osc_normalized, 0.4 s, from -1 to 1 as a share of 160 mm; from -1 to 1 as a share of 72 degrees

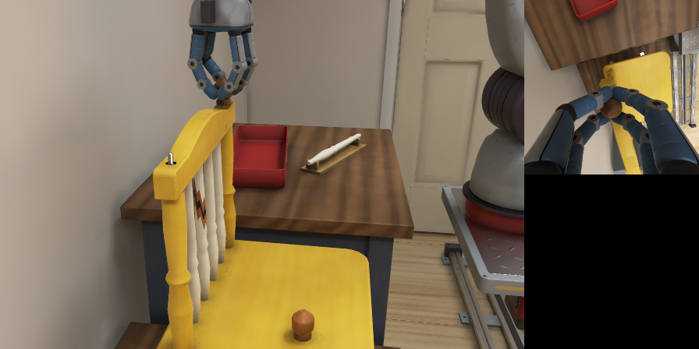R 804 89 1011, 0 0 -100, -97 24 0, 0, tips 20 -5 145, 18 8 146, -18 5 145, -18 -7 146. Base. Camera 619 913 1191, 14 -92 -36, -99 -15 0

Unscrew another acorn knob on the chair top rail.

[0.003, 0.001, 0.001, 0.001, 0.000, 0.083, 0.66, 0.007, -0.165, 0.048, 0.000, 0.209, 0.076, 0.000, 0.222, 0.074, 0.000, -0.219, 0.081, 0.000, 0.000, 0.000]
